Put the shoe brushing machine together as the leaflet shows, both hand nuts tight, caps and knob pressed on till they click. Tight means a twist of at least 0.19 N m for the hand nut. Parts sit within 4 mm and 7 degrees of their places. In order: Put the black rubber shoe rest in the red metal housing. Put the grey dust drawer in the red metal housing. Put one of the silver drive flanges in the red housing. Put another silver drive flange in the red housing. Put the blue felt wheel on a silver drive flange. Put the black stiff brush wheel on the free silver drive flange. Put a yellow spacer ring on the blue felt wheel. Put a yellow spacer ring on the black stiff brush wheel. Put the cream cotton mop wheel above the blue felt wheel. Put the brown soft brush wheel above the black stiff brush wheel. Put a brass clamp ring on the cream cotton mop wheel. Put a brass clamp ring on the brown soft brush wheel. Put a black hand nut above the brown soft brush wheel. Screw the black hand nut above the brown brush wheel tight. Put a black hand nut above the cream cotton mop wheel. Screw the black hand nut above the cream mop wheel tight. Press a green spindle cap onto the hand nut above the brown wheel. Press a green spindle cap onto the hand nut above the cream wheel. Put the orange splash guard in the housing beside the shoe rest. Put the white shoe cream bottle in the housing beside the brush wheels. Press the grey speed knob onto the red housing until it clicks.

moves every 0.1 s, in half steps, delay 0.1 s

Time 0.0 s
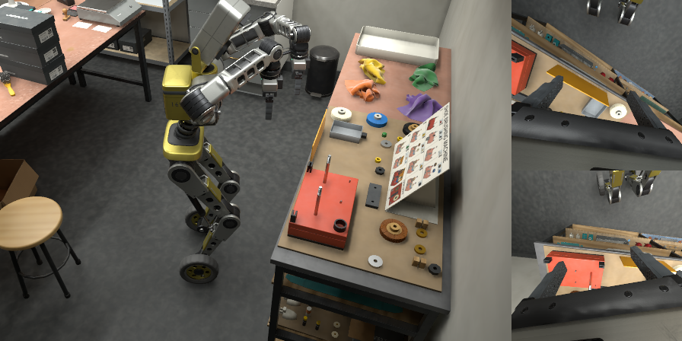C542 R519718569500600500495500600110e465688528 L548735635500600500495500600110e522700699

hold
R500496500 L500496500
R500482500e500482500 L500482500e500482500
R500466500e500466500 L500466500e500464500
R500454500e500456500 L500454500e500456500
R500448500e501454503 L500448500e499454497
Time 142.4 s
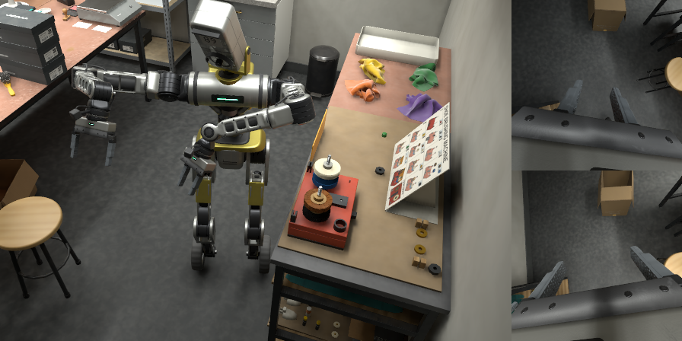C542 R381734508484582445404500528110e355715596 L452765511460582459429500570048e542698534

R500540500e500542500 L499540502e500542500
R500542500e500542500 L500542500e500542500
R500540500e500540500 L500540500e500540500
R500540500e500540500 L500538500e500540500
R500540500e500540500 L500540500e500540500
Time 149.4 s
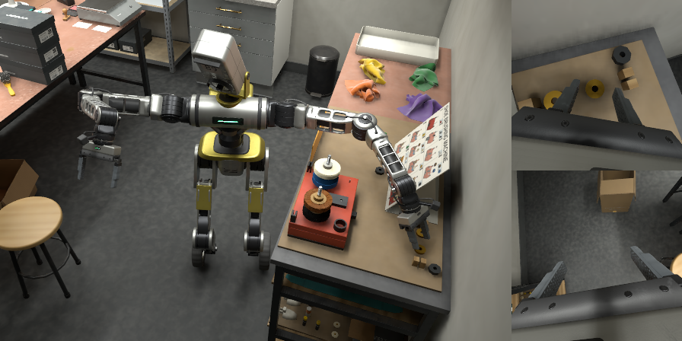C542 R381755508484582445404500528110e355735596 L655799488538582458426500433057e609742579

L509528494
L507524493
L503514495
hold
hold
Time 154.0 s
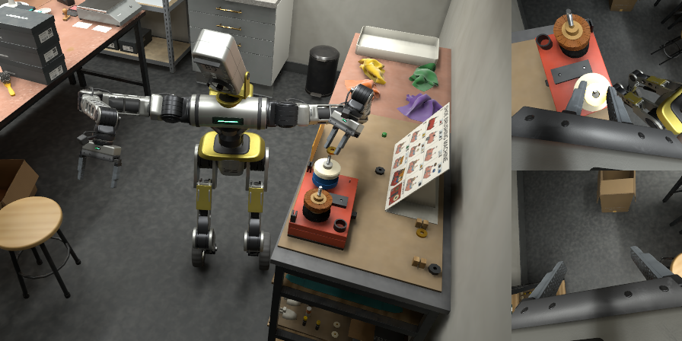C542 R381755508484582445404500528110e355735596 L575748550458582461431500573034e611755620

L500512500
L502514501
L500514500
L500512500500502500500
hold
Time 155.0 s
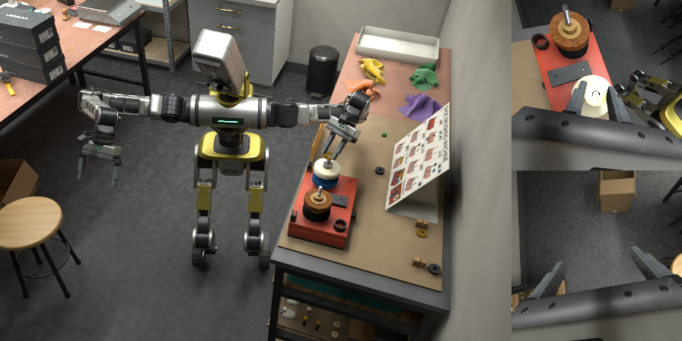C542 R381755508484582445404500528110e355735596 L574755549458582461432500573034e610757625

L500530500
L500516500
hold
L500500500
hold
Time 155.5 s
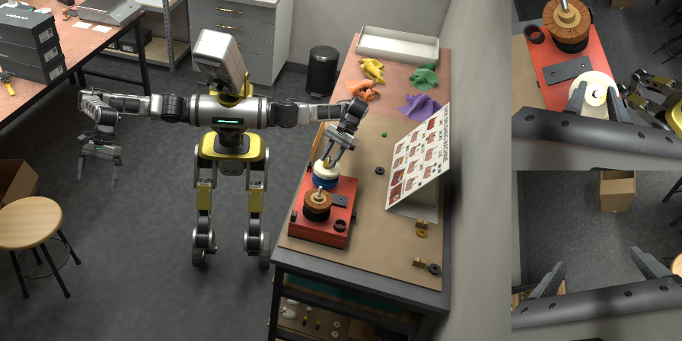C542 R381755508484582445404500528110e355735596 L574761549458582461432500573034e609758628

L500500500500500500518
hold
hold
hold
L502496501
L509476508e504502488
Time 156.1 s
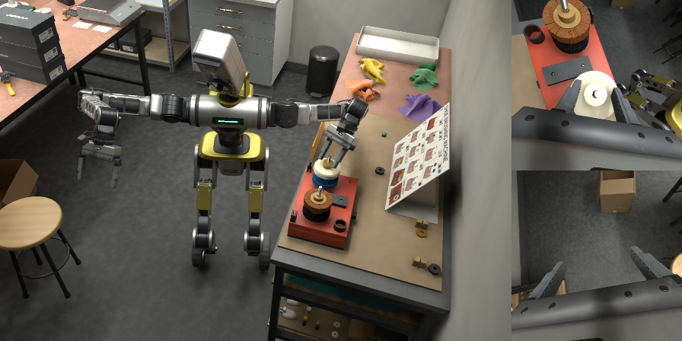C542 R381755508484582445404500528110e355735596 L574761549458582461432500573052e609758628

L517454517e506500480
L520448521
L519454518
L512472511
hold
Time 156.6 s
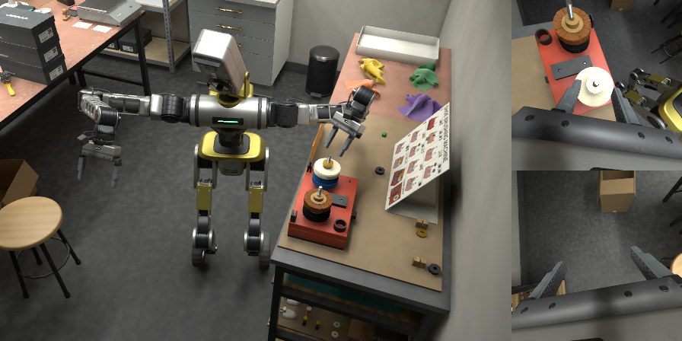C542 R381755508484582445404500528110e355735596 L578750553458582460432500573052e610757624

hold
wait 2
Le497484515
Le495474525
Le493472527
Le492472529
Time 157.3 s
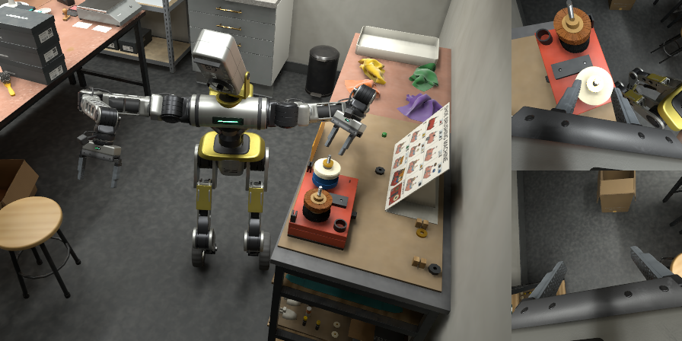C542 R381754508484582445404500528110e355735596 L579749553458582461432500573052e609753628

Le492470526
Le492470526
Le486468527
Le486464527
Le485464529
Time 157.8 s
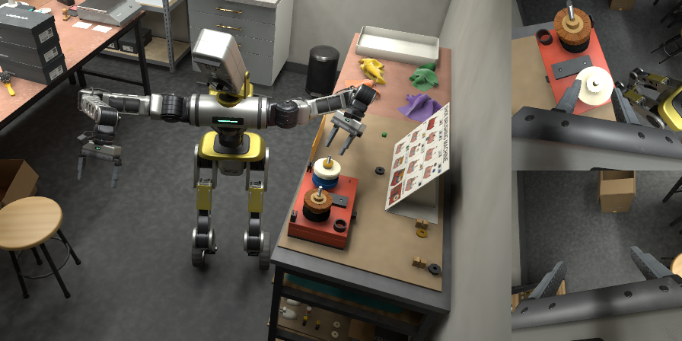C542 R381755508484582445404500528110e355735596 L579749553458582461432500573052e606744635

Le488472521
hold
hold
L503500499500498500500
L518500503503490499500
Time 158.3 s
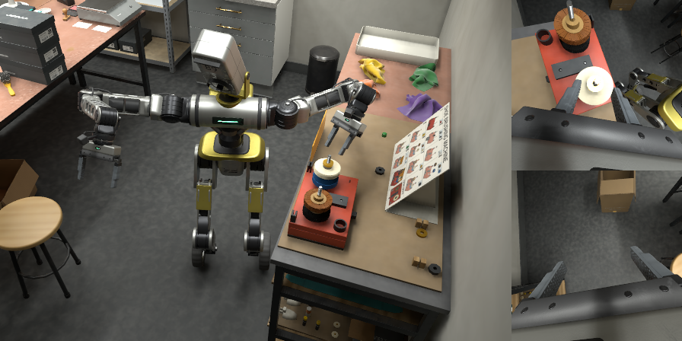C542 R381754508484582445404500528110e355735596 L579749553458582461432500573052e605740638

L537500506508482498500
L555502509511476498500
L564502510511470498500
L568502511512468496500
L570500512512468496500
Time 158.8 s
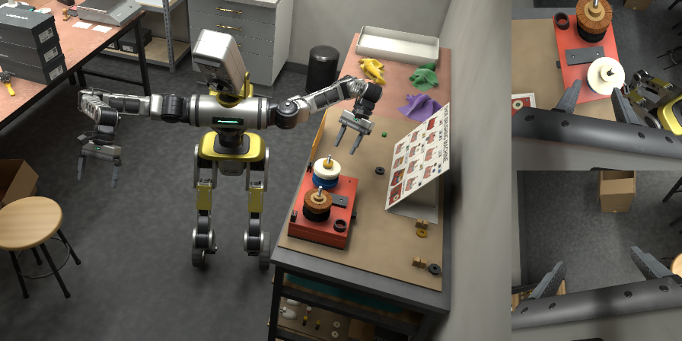C542 R381755508484582445404500528110e355735596 L591750555467585460418496557052e603736641

L571500510512468496500
L570502512512466496500
L570502512512466496500
L570502512513468495500
L570502512515468496500e504484488
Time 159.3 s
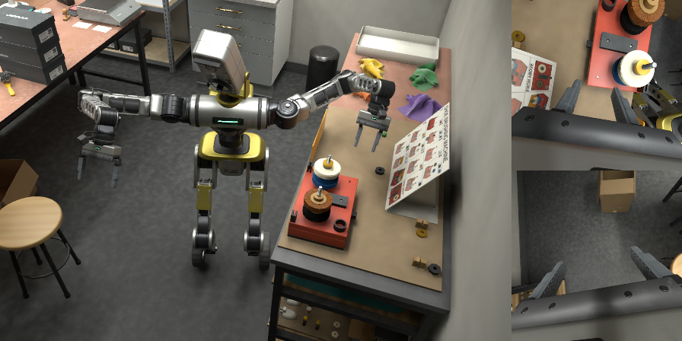C542 R381755508484582445404500528110e355735596 L611750558482591462404493528052e601730641

L570500512512466496500
L570500512512466496500
L569500513512468496500
L569502513512468496500
L569502513512468496500
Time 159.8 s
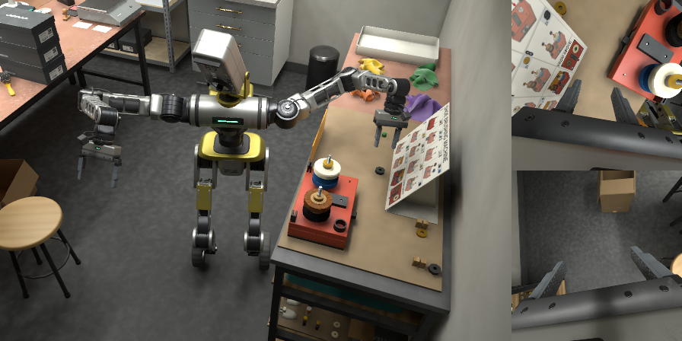C542 R381755508484582445404500528110e355735596 L630750561496595471400494497052e602725636

L567500512512468496500
L564500513512470496500
L553502512512474496500
L539500507507482497500
L519500504504490498500
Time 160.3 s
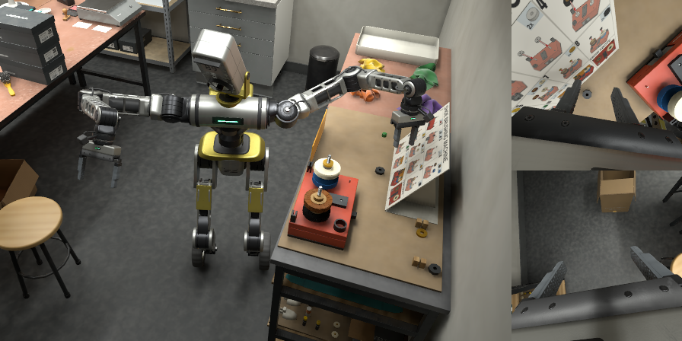C542 R381755508484582445404500528110e355735596 L646750565505598482405499469052e604721629

hold
L500500500
hold
B500500499
B500500489
B500500472
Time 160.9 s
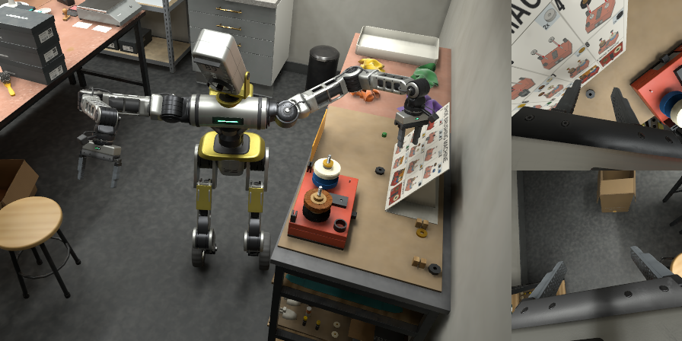C542 R380754508484582445404500528110e355735598 L648750564506598483406500467052e604721627

R497500501 L498500496 B500500455
B500500447
R499500502 B500500448
B500500457
B500500474
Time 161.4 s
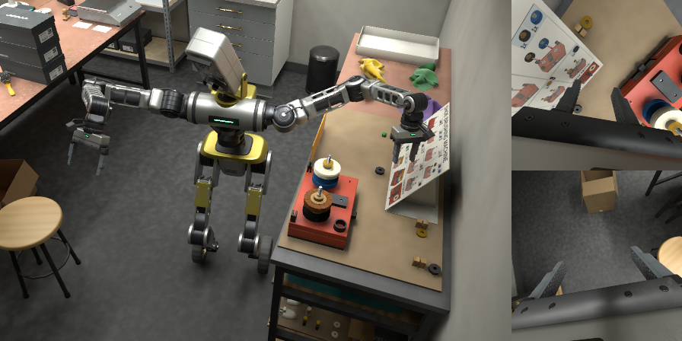C542 R363755528475582449410500544110e353735621 L636750537503598482401500484052e604721606

R501500498 L502500501 B503500492
R502500497 L502500504 B511500501
B524500502
B537500500
B548500500
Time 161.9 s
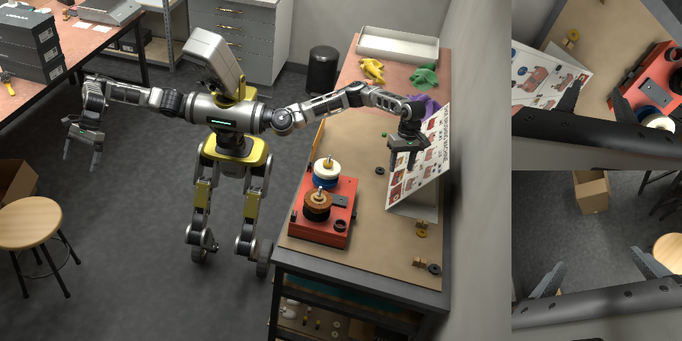C542 R359754524473582449412500547110e351735613 L633750527502598482401500486052e602721595

B556500500
B561500500
B562500500
B560500500
B555500500
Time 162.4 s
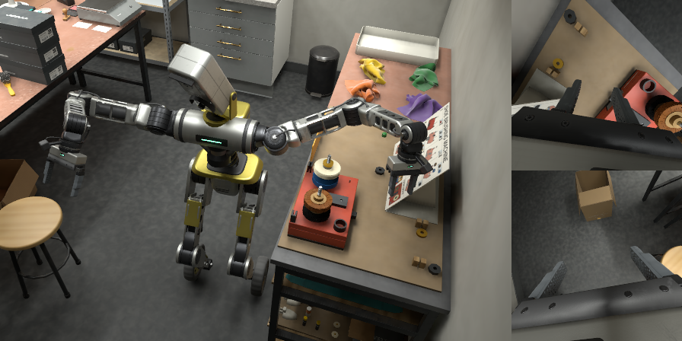C542 R352755493473582449412500547110e344735582 L625750495502598482401500487052e594721563

B548500500
B538500500
B525500500
B512500501
B502500508
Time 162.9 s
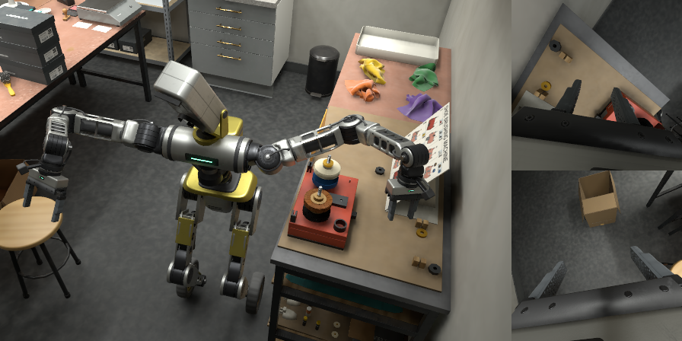C542 R347755472473582450412500547110e340735564 L620750474502598482401500487052e590721546

B499500523
L502500501 B499500539
R502500497 L502500501 B500500549
L502500501 B501500549
B501500538
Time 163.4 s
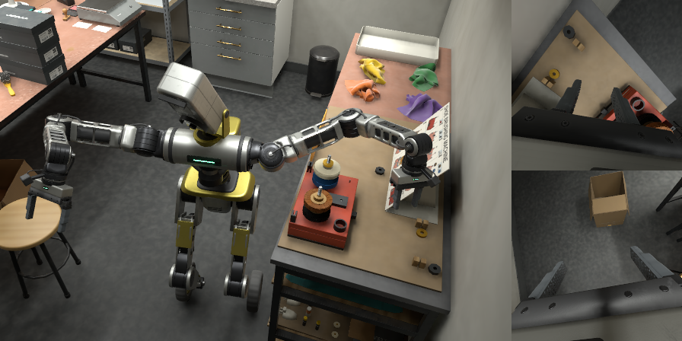C542 R359754458480582446406500535110e341734545 L630750494504598482403500474052e591721563

B500500520
R499500502 L498500499
R498500503 L498500499
L499500497
hold
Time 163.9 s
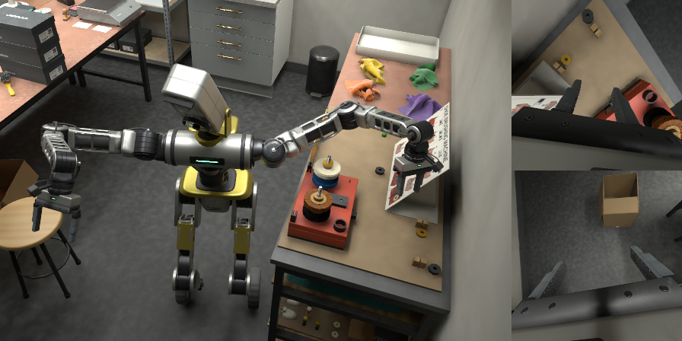C542 R365755452482582445405500530110e341735541 L633750503505598482405500469052e591721568

hold
L509512501501480498500
L519528501499460497500
L527538499498444496500
L530544502499434494503
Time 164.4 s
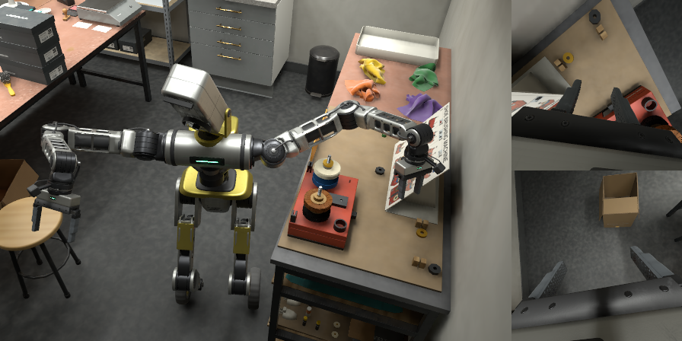C542 R364755452483582445405500530110e341735541 L636754503510598484413501451052e590720568

L532548503499428494500
L532548503499426494500
L532548503499426494500
L530548502499428494500e510504475
L530548502499428494500
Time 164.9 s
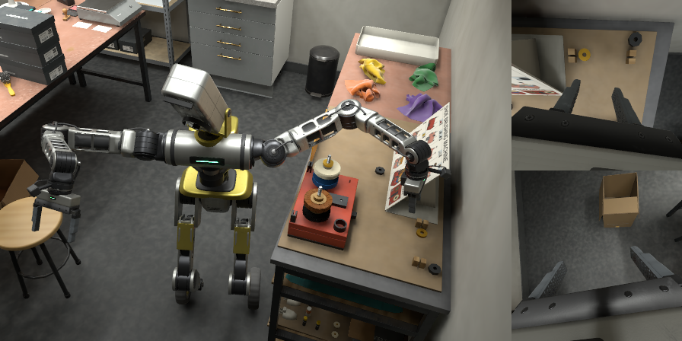C542 R364755452483582445405500530110e341735541 L645767503523597495464504407055e591719564

L529548503499428494500
L528548505499426494500
L529548503499426494503
L529548503501428496500
L527548504501428496500
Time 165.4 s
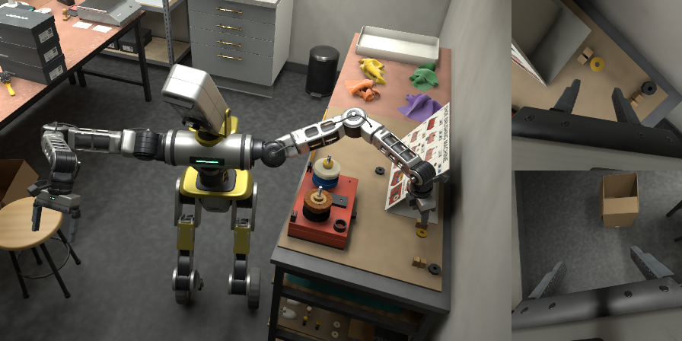C542 R364755452483582445405500530110e341735541 L652779504525596510525503403058e594722556

L525548503500428493500
L525544503500432493500
L520536502499444494500
L516528501499458497500
L507514500499476497500
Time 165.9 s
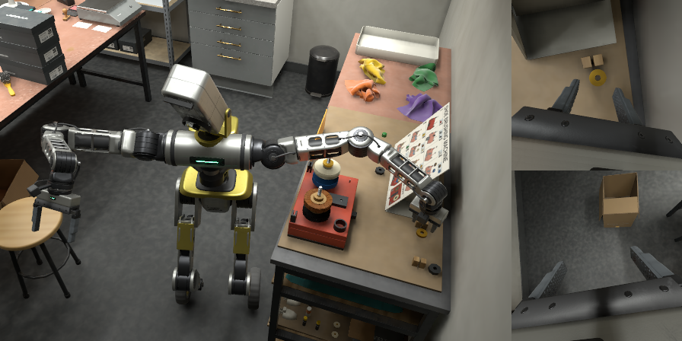C542 R365755452483582445405500530110e341735541 L659792505518595525580500440058e598735541

L502506501
hold
hold
L505516503
L506534509501502503500
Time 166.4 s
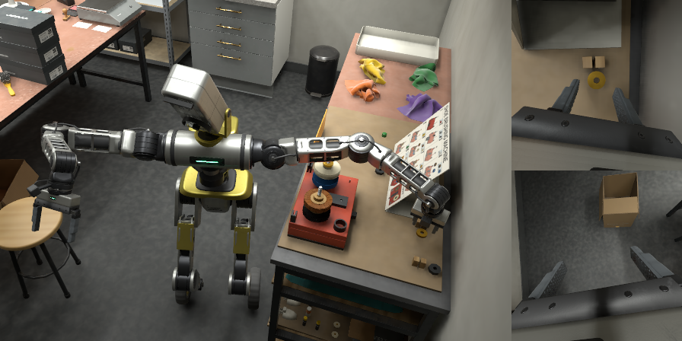C542 R364755452483582445405500530110e341735541 L660794505517595526584499446058e599736541

L506538512
L506532509
L504526508
L504522508
L504514505
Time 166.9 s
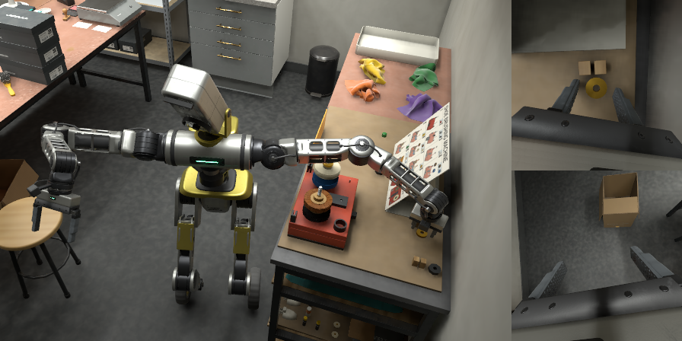C542 R364755452483582445405500530110e341735541 L661803508516595526584501445058e599738540

hold
hold
hold
L500500500500500500460
L500500500500500500460
L500500500500500500460
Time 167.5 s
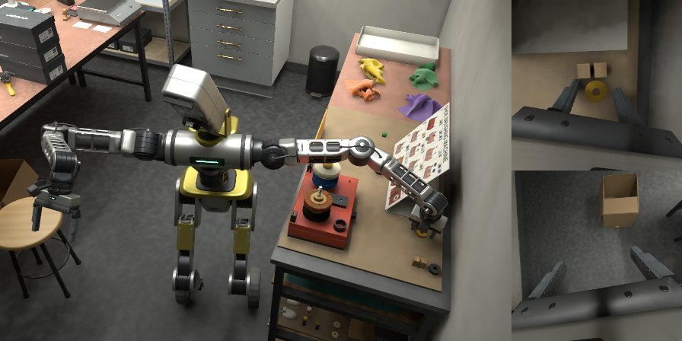C542 R364755452483582445405500530110e341735541 L662804508516595526584501445038e599738540

L500500500500500500490
L501486498500500500490
L501460498500500500490
L494436501500504500500e496474517
L487424501500514500500e493460527
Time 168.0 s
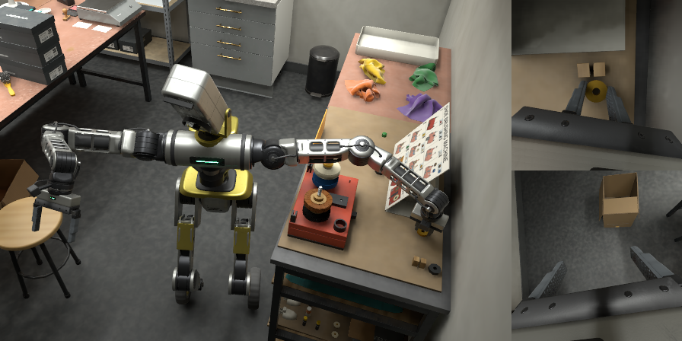C542 R365755452482582445405500530110e341735541 L662800508516595526584501445034e599737540

L476430500500530500500e488446543
L457450502500552500500
L443464505500564500500
L438470506499568502500
L437472503499570502500
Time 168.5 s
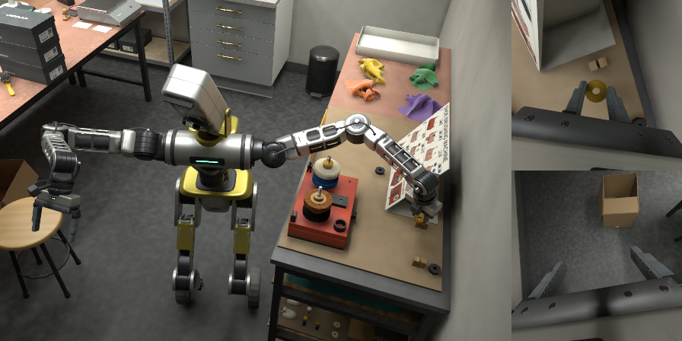C542 R364755452482582445405500530110e341735541 L651783509526595517553500415034e593719558

L437472503499570502500
L437472503500568500500
L437470500500568500500e468494563
L437470500502570501500e471504563
L437472503501570503500
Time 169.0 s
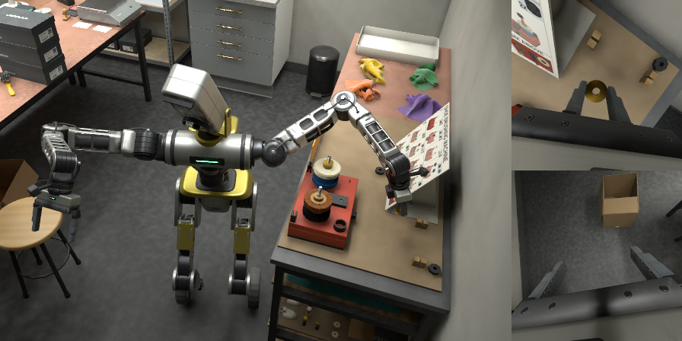C542 R364755452482582445405500530110e341735541 L634776509531595497490500400034e583714576

L436472502499568502500
L434470501499568502500e479530551
L433470502500570500500e493562549
L433472505500570500500e505584538
L433470505502570501500e510580524
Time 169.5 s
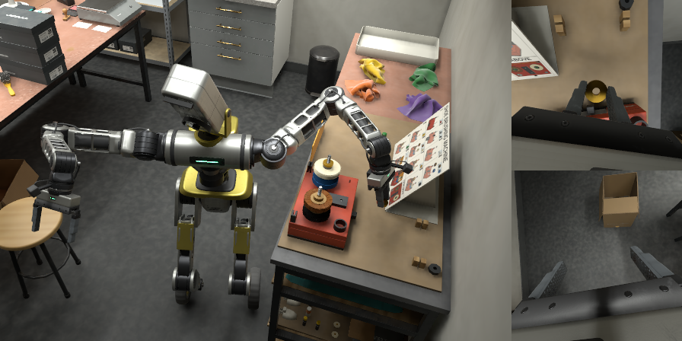C542 R364755452483582445405500530110e341735541 L617769510524595480436500423034e579722588

L432470504502570501500e513572509
L432470504500570500500e511556502
L432470504501568503500e508534498
L431470505501568503500e508522496
L432470507500570500500e505510496
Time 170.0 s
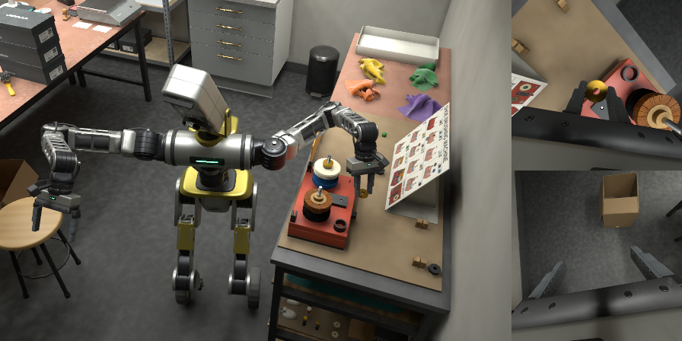C542 R364754452483582445405500530110e341735541 L597760512505595469401500485034e581740592

L432470507500570500500e507504493
L429470507502570501500
L431470508502570501500
L433470509502568501500e514486480
L441474508501560503500e509478484
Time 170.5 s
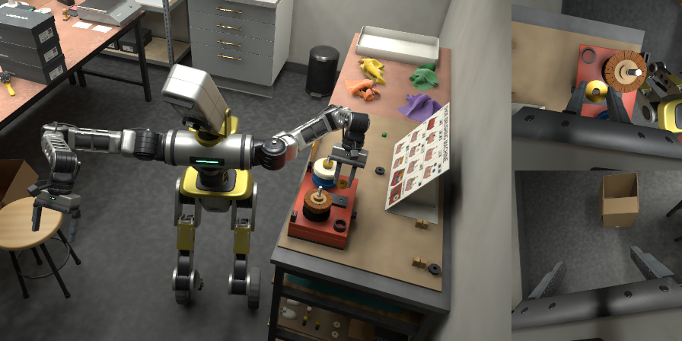C542 R364755452482582445405500530110e341735541 L580753514487595472410501543034e584741589

L454478507501548503500e504478491
L471486504499532502500e498478496
L487494501500514500500
L497498501
hold
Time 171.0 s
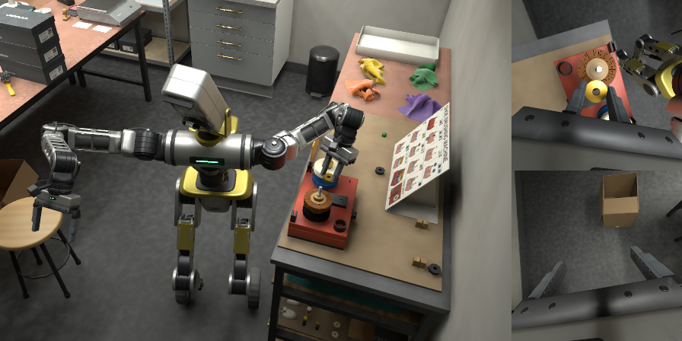C542 R364755452483582445405500530110e341735541 L569748515477595479432500573034e584735587

hold
L487502486
L475502473500498500500
L468502468
L472504473
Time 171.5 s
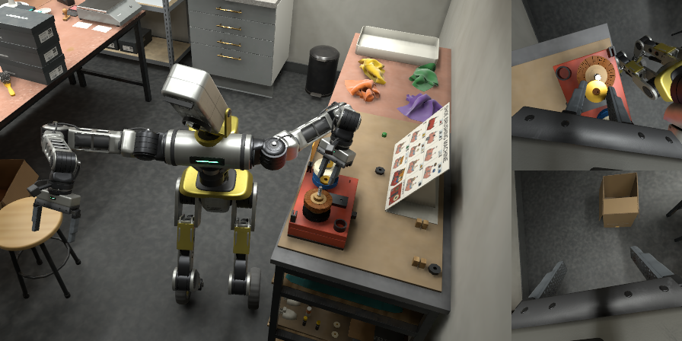C542 R364755452482582445405500530110e341735541 L565748511478595479432500573034e586733584

L484508484
L496510495
L500512500
L500512500
L500514500
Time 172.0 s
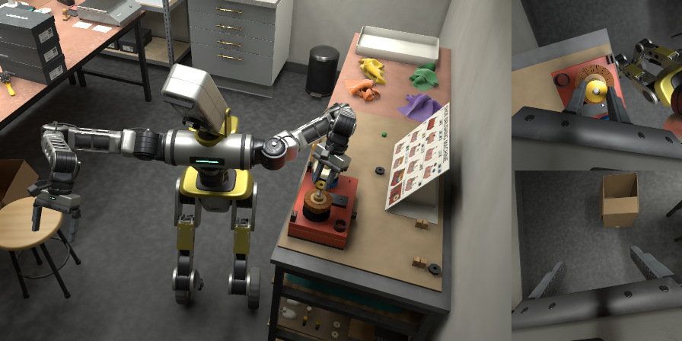C542 R364755452483582445405500530110e341735541 L563751509477595479432500573034e587733583

L500512500
hold
L500502500
hold
hold
L500520500
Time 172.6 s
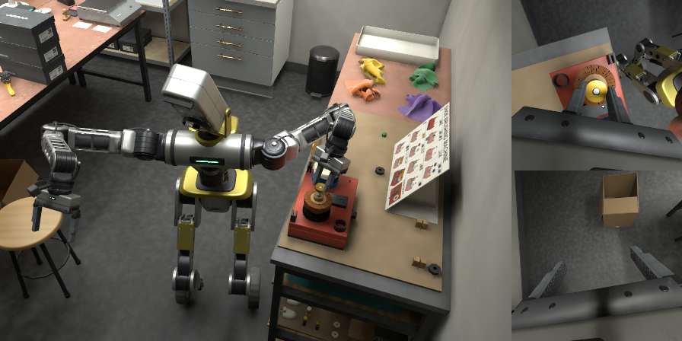C542 R364755452483582445405500530110e341735541 L563753509477595479432500573034e587734584

L500540500
L500540500
L500530500
L500516500
hold
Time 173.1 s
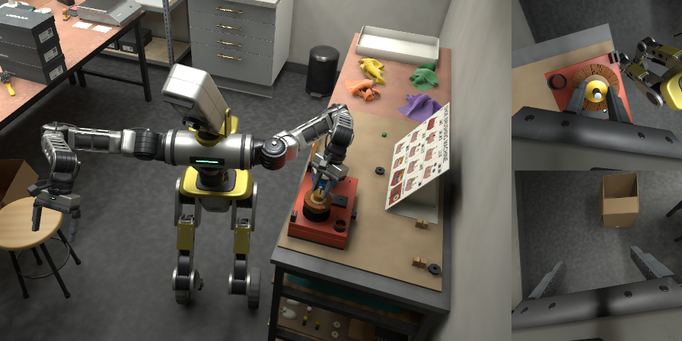C542 R364755452483582445405500530110e341735541 L563761509477595479432500573034e585736587

hold
L500502500500500500518
hold
hold
hold
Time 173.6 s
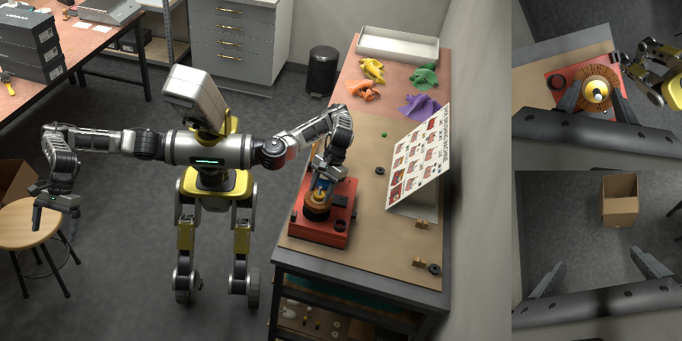C542 R364755452483582445405500530110e341735541 L563762509477595479432500573052e585736587

L502484504
L509458508
L522444508499494502500
L537442499499484502500
L556456490496472502505
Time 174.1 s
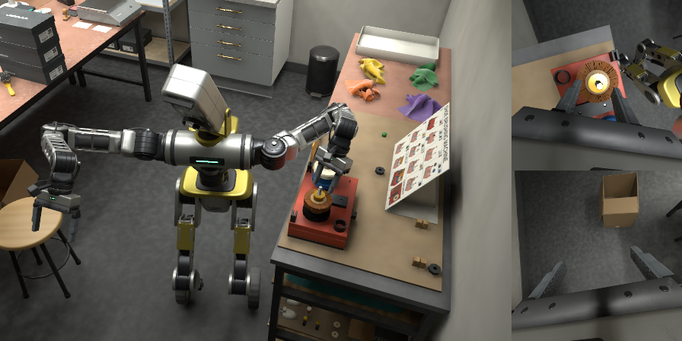C542 R364755452483582445405500530110e341735541 L566753510478595477429500570052e585735586

L571478478496460502500
L581494471495452504503
L583500468493450503500
L582506466492450502500
L579514467493452500500
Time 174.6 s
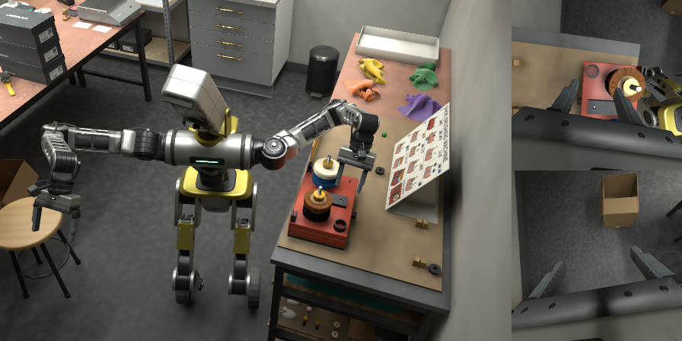C542 R364755452483582445405500530110e341735541 L586748503486593466407500537060e585731585

L577522466493452500500
L575530462493450500500
L573538461494450498503
L571542461492450497500
L571544461492452497500
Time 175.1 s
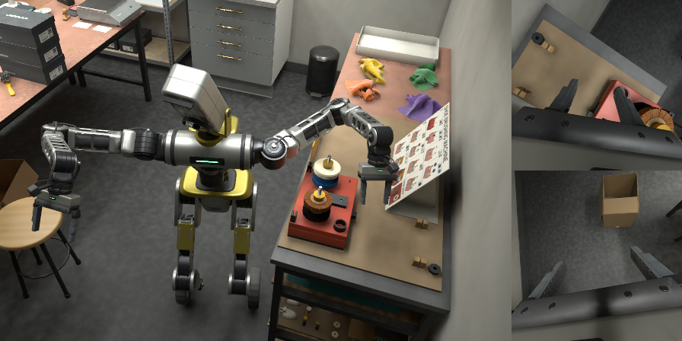C542 R364755452483582445405500530110e341735541 L609757492506590457401501487063e586727582

L572546460492452497500
L573550461492450497500e517498468
L573550461492450497500e521502463
L575552462493450495500e522500454
L575556462495450494500e524504448
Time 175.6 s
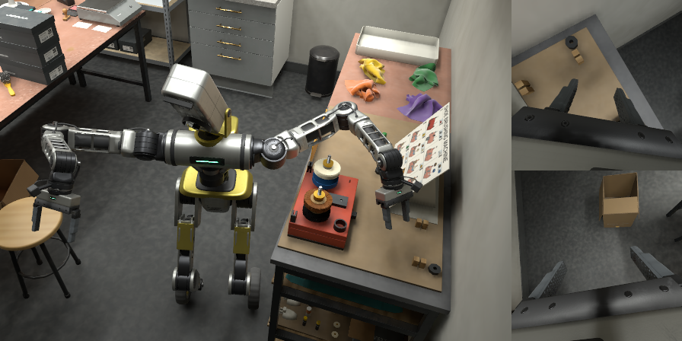C542 R364754452483582445405500530110e341735541 L627769483525588459415500448063e590727575

L575558462495452494500
L578560461495452494500
L579560462495452494500
L577560463495452494500
L569554467496456492500
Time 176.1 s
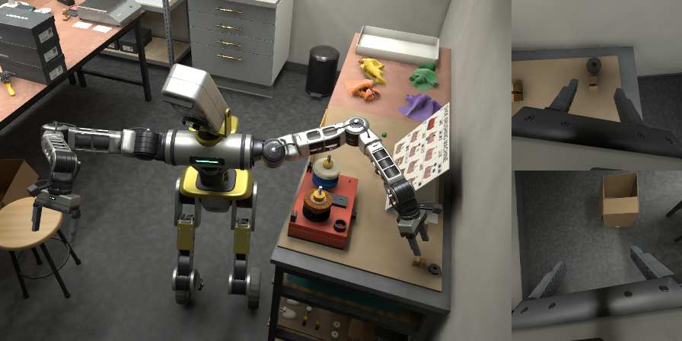C542 R364755452483582445405500530110e341735541 L650786472547584473451500413063e598733553

L554544474497464493500
L533528484496478495500
L513512492497490498500
hold
hold
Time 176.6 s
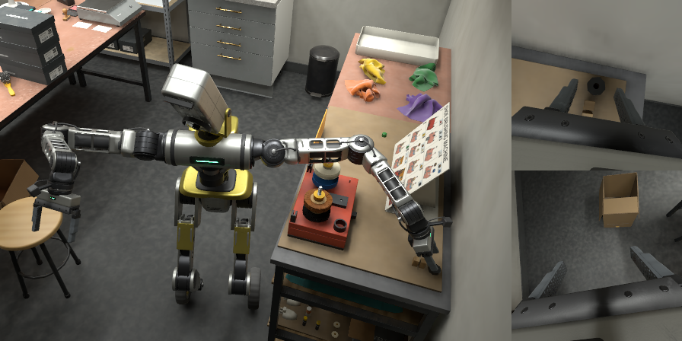C542 R364755452483582445405500530110e341735541 L659793468554582481468499405063e599740544

hold
L500500500
L501502498
L507518497501496498500
L512534494501492498500
L513536495503492499500
L512530496500494500500
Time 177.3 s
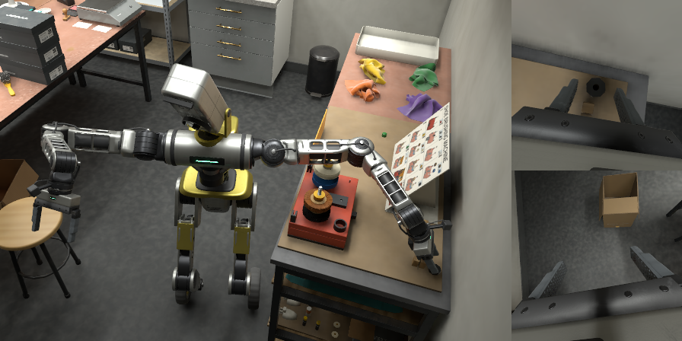C542 R364755452483582445405500530110e341735541 L660797467555582484471500404063e599743540

L509526497
L508524498
L506514499
hold
L500500500
